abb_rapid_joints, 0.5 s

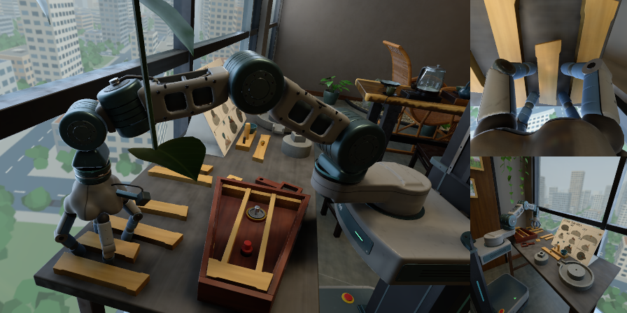R joints -4 -6 56 57 0 66 -18, 733 100 20, 0 0 -100, 89 46 0, 69, tips 0 -44 158, 44 0 157, 0 44 158, -44 0 157. Torso joints 514. Base. Camera 540 571 482, -11 -88 -46, -99 8 10
MoveAbsJ [-4.2,-5.8,56.0,57.5,0.3,66.4,-18.0], vmax, fine, tool0;
g_MoveTo 68.7;
Set_thumb [0.0,-44.0,157.8];
Set_index [44.2,0.0,157.2];
Set_middle [0.0,43.7,157.7];
Set_ring [-43.6,0.0,157.2];
Set_torso [514.0];
Set_base [0.0,0.0,0.0];

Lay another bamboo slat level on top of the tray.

g_MoveTo 43.0;
Set_thumb [0.0,-35.6,156.5];
Set_index [36.7,0.0,156.4];
Set_middle [0.0,34.8,156.4];
Set_ring [-37.0,0.0,156.4];
